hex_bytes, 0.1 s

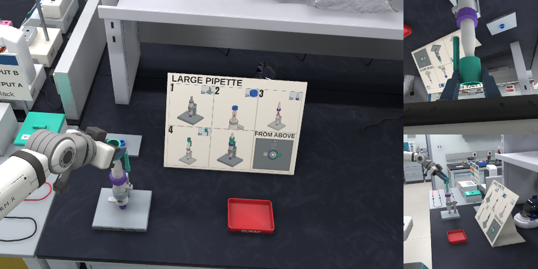R -165 695 601, 34 67 66, -89 0 46, 35. Camera 977, 5 73 68, 100 -6 0

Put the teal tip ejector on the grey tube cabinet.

7717837D87FE80D8B8FFF
